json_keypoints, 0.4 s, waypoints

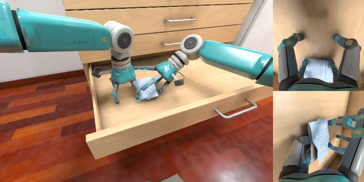R 508 -207 304, 10 69 -71, 77 39 49, 100, tips 0 -15 123, 98 0 107, 0 98 106, -15 0 123. L 520 -115 300, 8 -7 -99, 80 60 2, 92, tips 0 53 123, 53 0 123, 0 -53 123, -53 0 123. Camera 163 -29 606, 72 -27 -64, -34 -94 0
{"right": {"points": [496.2, -290.8, 389.3, 461.9, -231.1, 274.3, 554.6, -183.9, 333.4], "thumb": [0.0, -14.6, 123.1], "index": [97.7, 0.0, 106.6], "middle": [0.0, 98.5, 106.2], "ring": [-14.7, 0.0, 123.0]}, "left": {"points": [510.5, -106.0, 419.4, 564.3, -80.9, 300.9, 474.8, -148.8, 299.2], "thumb": [0.0, 53.0, 123.1], "index": [53.4, 0.0, 123.3], "middle": [0.0, -52.9, 122.8], "ring": [-52.6, 0.0, 123.1]}}

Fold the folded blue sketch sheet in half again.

{"right": {"points": [495.6, -290.6, 389.4, 462.1, -231.3, 273.9, 554.4, -183.8, 333.6], "thumb": [0.0, -14.8, 123.2], "index": [98.7, 0.0, 106.3], "middle": [0.0, 98.4, 106.3], "ring": [-15.3, 0.0, 123.1]}, "left": {"points": [486.9, -110.4, 420.7, 560.7, -82.6, 314.4, 474.3, -151.0, 295.3], "thumb": [0.0, 52.7, 123.3], "index": [52.9, 0.0, 122.8], "middle": [0.0, -53.2, 123.5], "ring": [-53.0, 0.0, 123.2]}}
